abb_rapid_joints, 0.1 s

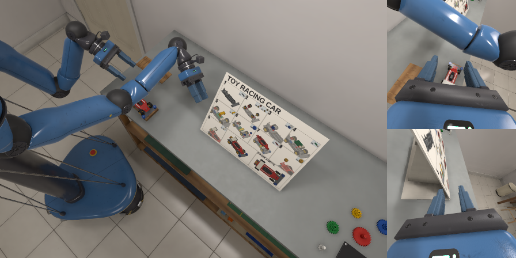R joints -14 50 52 117 113 54, 663 -259 153, -8 -87 -49, -84 -20 50, 35. L joints -14 12 137 37 -101 158, 469 -17 219, 41 -71 -57, -87 -50 0, 64. Torso joints 557. Base. Camera 344 -700 1002, 23 36 -90, 83 -56 -2
T_ROB_R: MoveAbsJ [-13.9,50.0,51.6,117.4,112.6,54.0], vmax, fine, tool0;
T_ROB_R: g_MoveTo 35.2;
T_ROB_L: MoveAbsJ [-13.9,12.0,136.9,37.4,-101.3,157.8], vmax, fine, tool0;
T_ROB_L: g_MoveTo 64.1;
Set_torso [556.6];
Set_base [0.0,0.0,0.0];

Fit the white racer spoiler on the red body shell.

Stop;
